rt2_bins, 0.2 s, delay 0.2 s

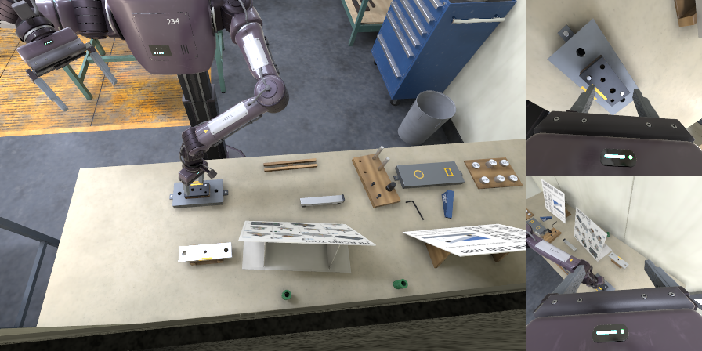R 451 -128 1477, 57 49 -65, 69 -72 6, 110. L 440 -3 946, 17 -18 -97, 73 -64 25, 70. Base. Camera 938 216 1922, -47 6 -88, 9 100 2

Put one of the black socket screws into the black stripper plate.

0 128 128 128 128 128 128 0 129 127 133 132 97 76 93 128 128 128
